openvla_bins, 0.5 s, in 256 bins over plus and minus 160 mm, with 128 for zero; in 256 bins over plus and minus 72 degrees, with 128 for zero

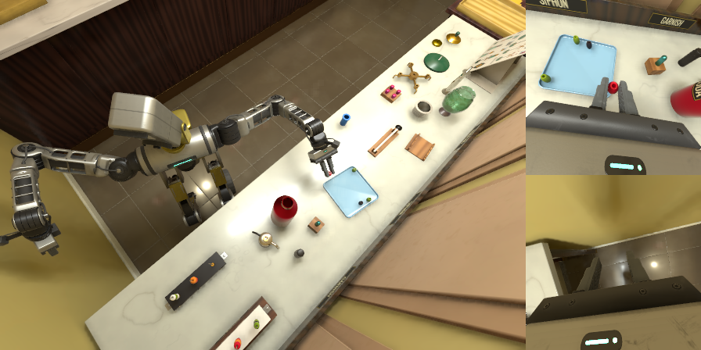R -759 256 877, -34 59 73, -67 -70 26, 45. L 287 -10 1058, 38 87 32, -86 46 -22, 19. Base. Camera 1905, 4 -38 -92

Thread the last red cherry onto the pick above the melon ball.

128 128 128 128 128 128 105 57 134 61 128 128 128 40 128 128 128
